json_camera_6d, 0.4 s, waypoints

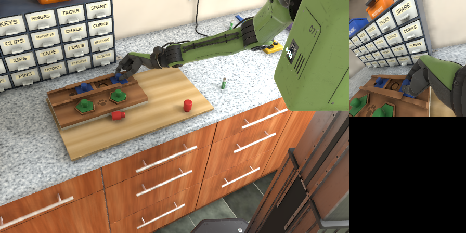R -203 -154 1171, -73 68 5, -55 -64 54, 8, tips 15 30 124, 16 61 125, 7 45 62, -11 43 56. Base. Camera 1722, 8 -70 -71
{"arm": {"position": [-0.203, -0.154, 1.171], "rotation": [-0.397, -0.367, -0.841, -0.553, -0.636, 0.539], "gripper": 0.008, "thumb": [0.015, 0.030, 0.124], "index": [0.016, 0.061, 0.125], "middle": [0.007, 0.045, 0.062], "ring": [-0.011, 0.043, 0.056]}, "base": [0.000, 0.000, 0.000]}

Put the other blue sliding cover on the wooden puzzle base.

{"arm": {"position": [-0.234, -0.143, 1.158], "rotation": [-0.410, -0.381, -0.828, -0.518, -0.650, 0.556], "gripper": 0.000, "thumb": [0.016, 0.041, 0.121], "index": [0.017, 0.050, 0.122], "middle": [0.007, 0.045, 0.062], "ring": [-0.011, 0.043, 0.056]}, "base": [0.000, 0.000, 0.000]}
